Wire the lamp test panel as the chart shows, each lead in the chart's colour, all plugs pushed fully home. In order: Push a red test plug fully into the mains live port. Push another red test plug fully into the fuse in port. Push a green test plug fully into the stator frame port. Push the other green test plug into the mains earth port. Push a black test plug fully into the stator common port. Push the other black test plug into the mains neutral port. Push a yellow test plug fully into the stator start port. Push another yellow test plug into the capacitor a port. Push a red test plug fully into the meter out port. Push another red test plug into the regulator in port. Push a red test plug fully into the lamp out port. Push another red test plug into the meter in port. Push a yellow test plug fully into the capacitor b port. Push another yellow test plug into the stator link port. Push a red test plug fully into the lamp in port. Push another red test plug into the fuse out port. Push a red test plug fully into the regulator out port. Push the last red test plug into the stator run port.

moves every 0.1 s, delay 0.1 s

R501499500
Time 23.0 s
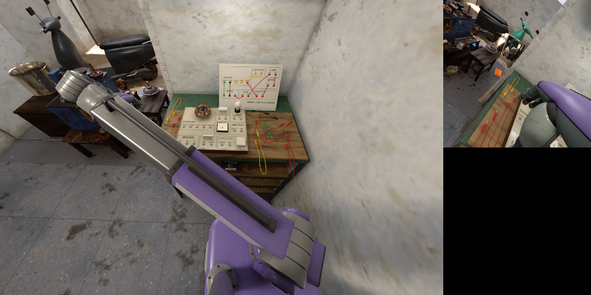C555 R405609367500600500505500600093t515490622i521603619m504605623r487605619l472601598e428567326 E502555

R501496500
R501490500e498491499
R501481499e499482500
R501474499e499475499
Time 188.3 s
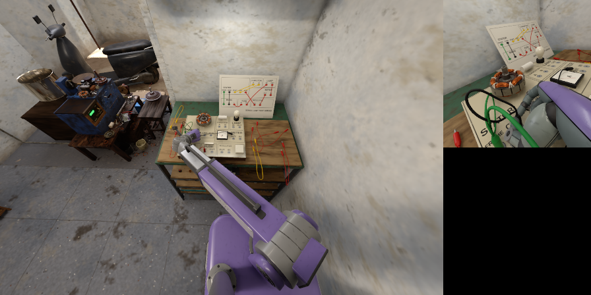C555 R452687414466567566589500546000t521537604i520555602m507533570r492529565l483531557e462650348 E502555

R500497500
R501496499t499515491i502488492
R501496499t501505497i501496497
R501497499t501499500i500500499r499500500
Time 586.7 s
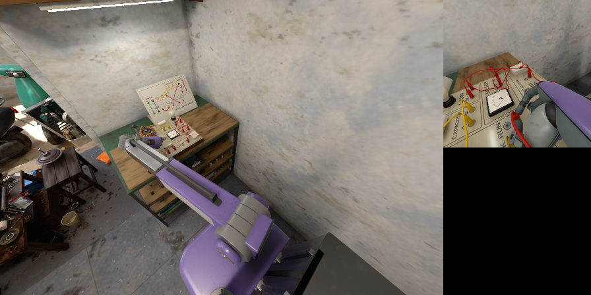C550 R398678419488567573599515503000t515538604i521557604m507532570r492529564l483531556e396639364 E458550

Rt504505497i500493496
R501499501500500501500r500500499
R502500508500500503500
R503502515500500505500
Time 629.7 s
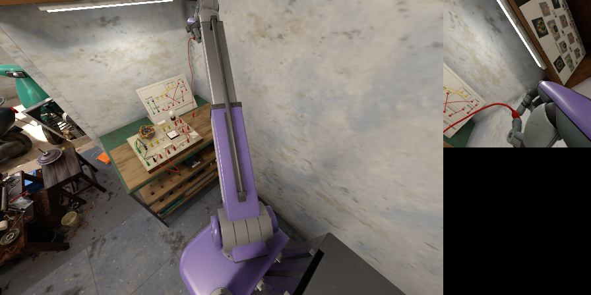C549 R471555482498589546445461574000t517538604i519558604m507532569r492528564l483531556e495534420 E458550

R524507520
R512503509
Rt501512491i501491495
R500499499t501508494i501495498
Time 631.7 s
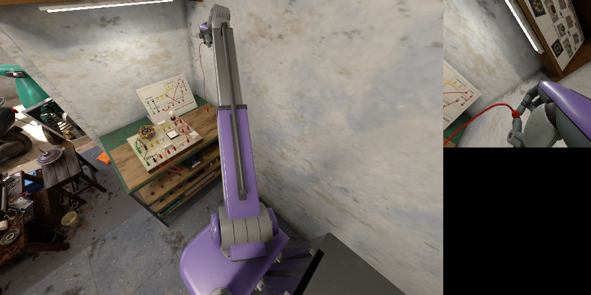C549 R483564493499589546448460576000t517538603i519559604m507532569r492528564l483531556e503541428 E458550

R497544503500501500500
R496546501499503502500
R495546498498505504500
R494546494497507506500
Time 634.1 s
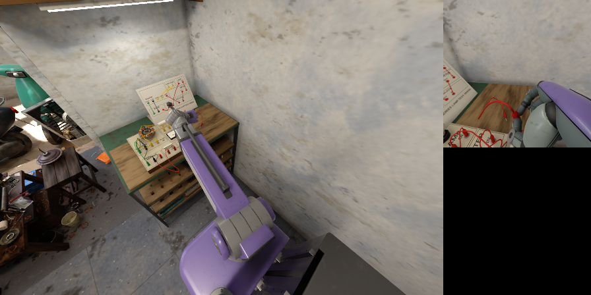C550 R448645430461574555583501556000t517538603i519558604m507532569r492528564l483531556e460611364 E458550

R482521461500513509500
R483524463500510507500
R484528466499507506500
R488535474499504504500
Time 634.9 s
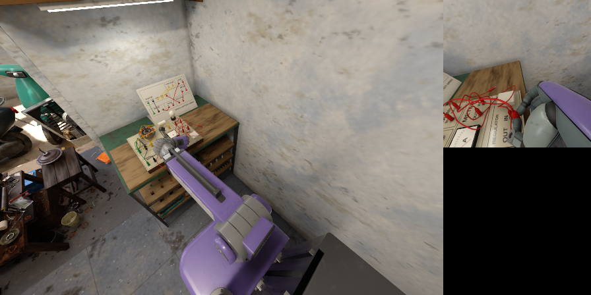C550 R437666407463566565592515536000t517538603i519558604m507532569r492528564l483531556e448630344 E458550

R501520500
R501510500
Rt501510493i501493497
Rt501507495i501497499
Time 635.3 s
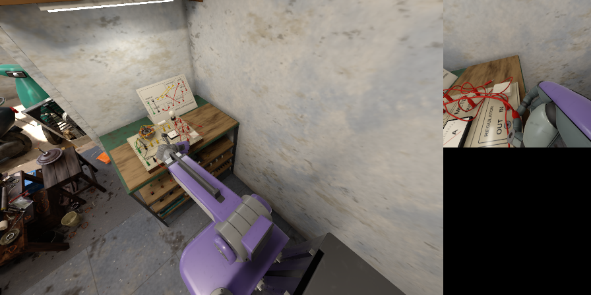C550 R437677407463567565592516536000t517538603i519558604m507532569r492528564l483531556e448637344 E458550

hold
Ri501496498
hold
hold
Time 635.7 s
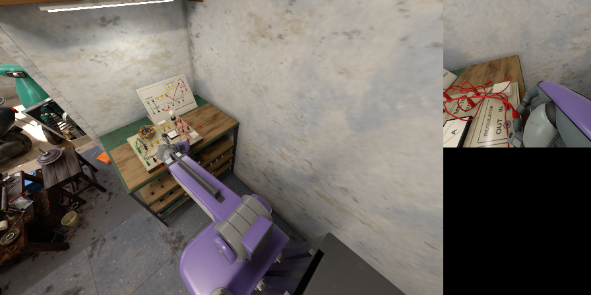C550 R437678407463567564592516536000t517538603i519559604m507532569r492528564l483531556e448637345 E458550

R501500501
hold
hold
R502499500
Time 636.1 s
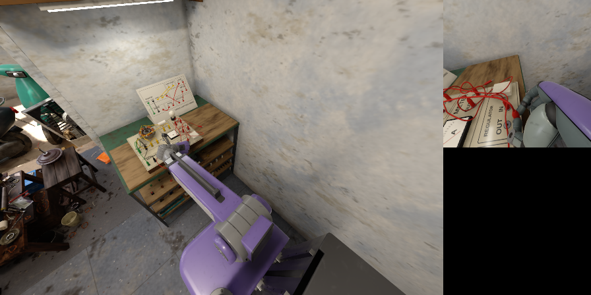C550 R437678407463567564592516536000t517538603i519559604m507532569r492528564l483531556e448637345 E458550

hold
R501499500
hold
hold
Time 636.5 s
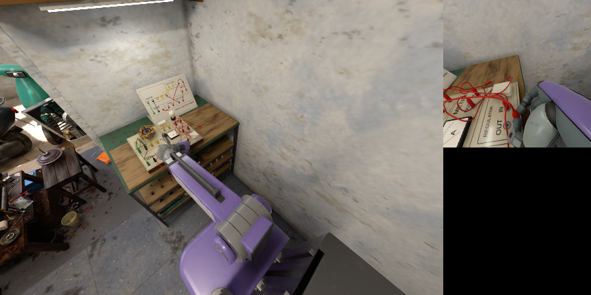C550 R437678407463567564592516536000t517538603i519559604m507532569r492528564l483531556e448637345 E458550

hold
R500504505501500500500
R500508509502501500500
R499511512503501501500
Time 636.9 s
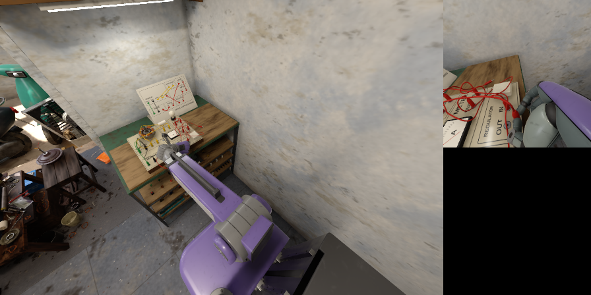C550 R437678407463567564592516536000t517538603i519559604m507532569r492528564l483531556e448638345 E458550

R499511511503500501500
R500508510502500501500
R500505509
R498502508
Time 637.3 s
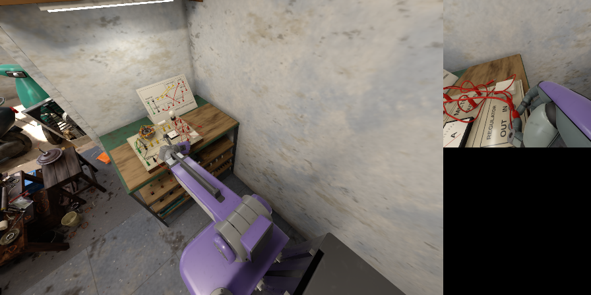C550 R436682412463564567592515536000t517538603i519559604m507532569r492528564l483531556e447643349 E458550

R497501507
R497499506
R497499505
R498499504
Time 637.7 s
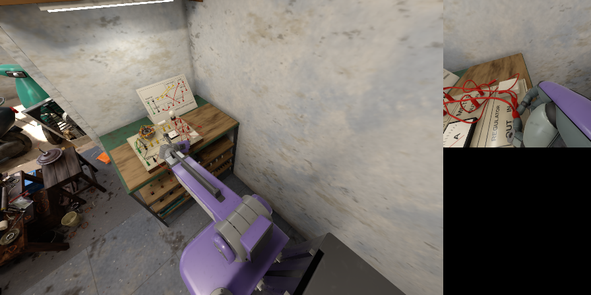C550 R435683415463564567592515536000t517538603i519559604m507532569r492528564l483531556e445644351 E458550

hold
R500500501
R501501500
R501501500
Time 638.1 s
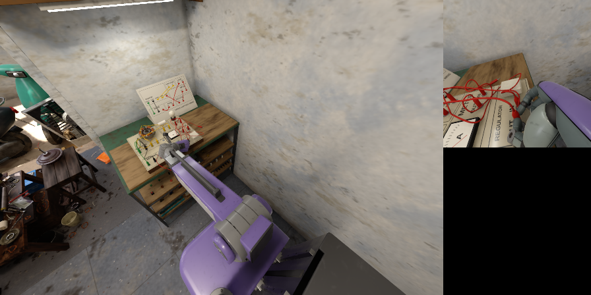C550 R434683416463564567592515536000t517538603i519559604m507532569r492528564l483531556e445644352 E458550

R501501500
R501501500
R501501500
R501501500
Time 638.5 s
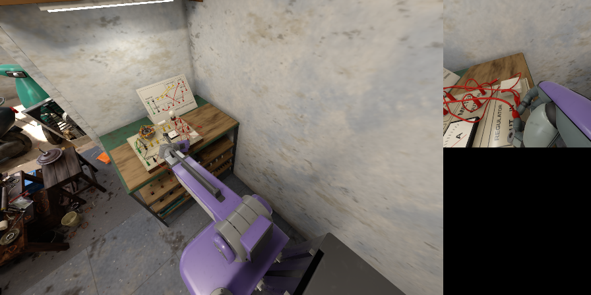C550 R434684417463564567592515536000t517538603i519559604m507532569r492528564l483531556e445644353 E458550

hold
hold
hold
hold
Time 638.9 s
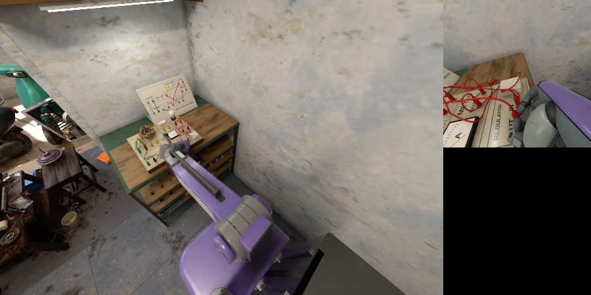C550 R434684417463564567592515536000t517538603i519559604m507532569r492528564l483531556e445645353 E458550

R501500500i501494497
R501501500t501507496i501493497
hold
R500501500
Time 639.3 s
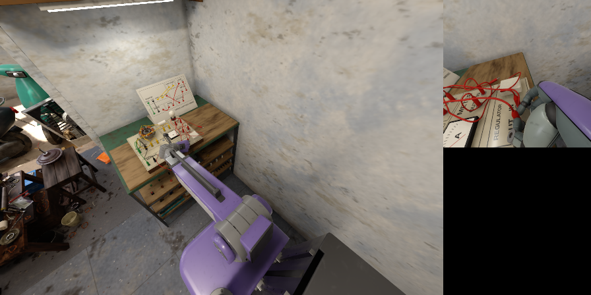C550 R434685417463564567592515536000t517538603i519559604m507532569r492528564l483531556e445645353 E458550

R500501500t501509495
Rt501510493i501492495
R501501500t501512492i501490494
R501502500t502513491i502489493
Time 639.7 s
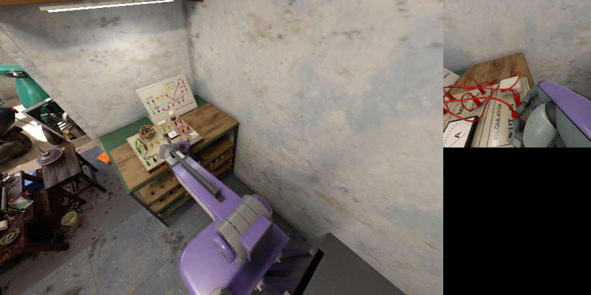C550 R434685417463564567592515536000t517538603i519558604m507532569r492528564l483531556e444645353 E458550

Rt502515490i503488493
Rt502516489i503487492
R500501501
R500502501
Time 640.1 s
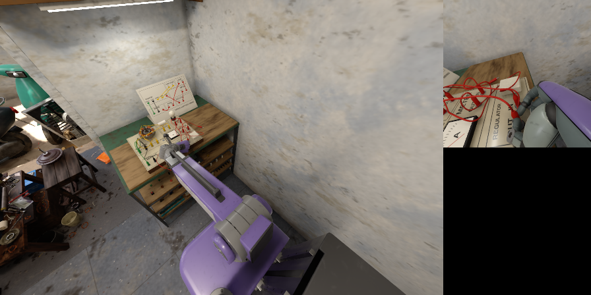C550 R434685417463564567592515536000t518538603i519558603m507532569r492528564l483531556e445645353 E458550

Rt502516488
R500502500
R500502500
Rt501515490i502489494
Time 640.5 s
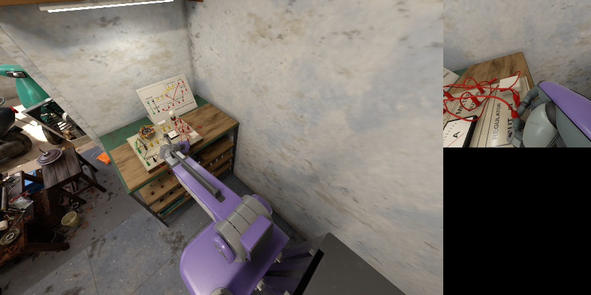C550 R434686417463564567592515536000t518538603i519558603m507532569r492528564l483531556e444646353 E458550

R500501500t501515489i502488493
Ri501489494
R501501501i499488493
Rt501516488
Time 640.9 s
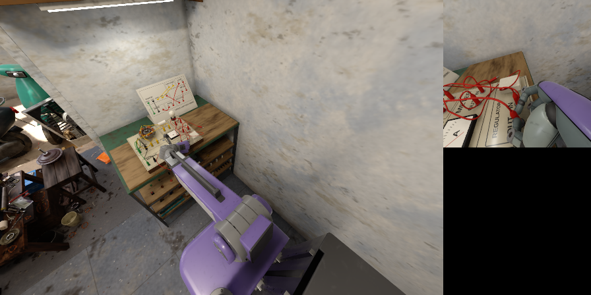C550 R434686416463564567592515536000t518538604i525557603m507532569r492528564l483531556e444646353 E458550

R501500501t502517487
R501501501
hold
R501502501
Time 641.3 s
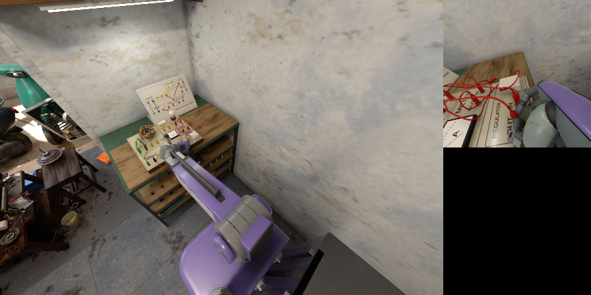C550 R434686417463564567592515536000t517538604i522557603m507532569r492528564l483531556e444646353 E458550

hold
hold
R500501501
hold
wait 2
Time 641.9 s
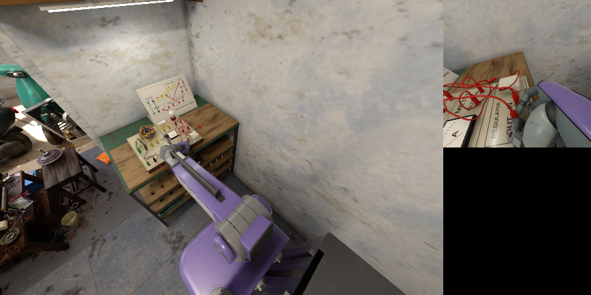C549 R433687421462564567592515537000t518538604i522557603m507532569r492528564l483531556e444647358 E458550

R500500501t502514491i499490495
Rt501505497i500497498r500500499
Rt500499500i501500500r500500499
Ri502501500r499500500
Rt500499500r499500500
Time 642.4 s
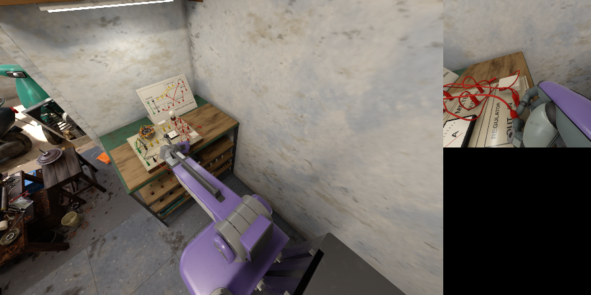C550 R435686416463564567592515536000t517538604i520557603m507532569r492528564l483531556e445646353 E458550

Rt500498500i500501501r500500499
Rt500496501i500503501r501500500
Rt500493500i500507502m500500505r500500503l500500504
Rt500495500i499507502m500501511l500500505
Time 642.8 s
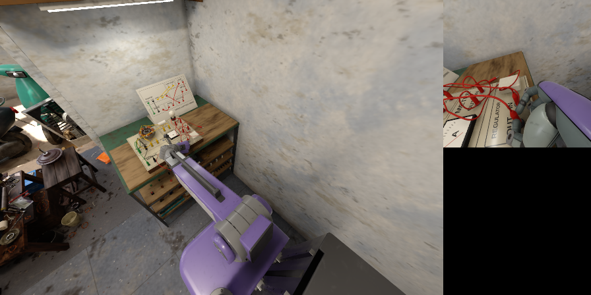C550 R434686417463564567592515536000t517535604i522559604m507532569r492528564l483531556e445646353 E458550

Ri497504501m500502511r499501508l500501509
Rt500501500i498500500m500503510l500500505
Rt500501500i498499500m499503507l500500506
Rr500501503l500500505
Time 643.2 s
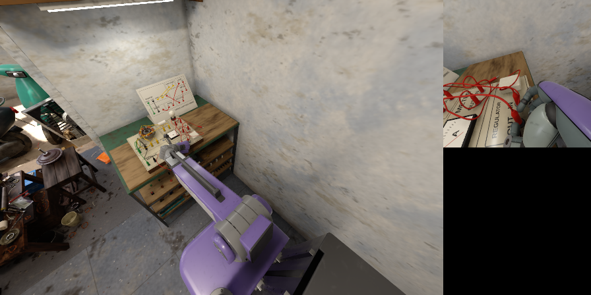C550 R434687417463564567592515536004t517530604i519565605m507534581r492529572l482531564e445646353 E458550

Ri499500500m500501503r500501503
Rr500501503
Rr499501502l500501502
R501497500500500498500r499501502
R501494501501500494500l500501502
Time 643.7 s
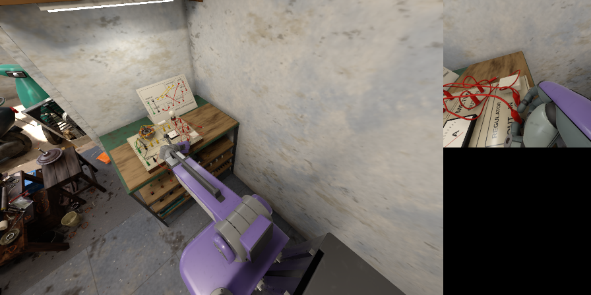C550 R434686417463564567592515536004t517531604i518565605m507536587r491531577l482531569e445646353 E458550

R501492502502500490500
R501492502502500489500
R501494502502500491500
hold
